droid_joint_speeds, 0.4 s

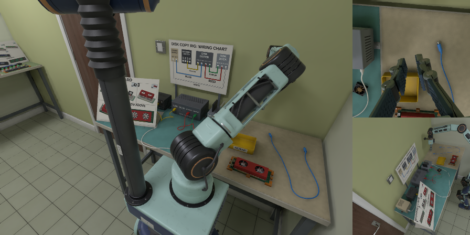R joints 34 54 50 63 -39 77 -10, 655 -95 1031, 4 2 -100, 35 -94 0, 20. Torso joints 380. Base. Camera -300 -156 1527, 70 45 -56, 53 -85 -2

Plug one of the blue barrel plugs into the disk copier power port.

[0.01, 0.33, -0.02, -0.55, -0.16, 0.22, -0.50, 0.86, 0.001, 0.000, 0.000, 0.000]
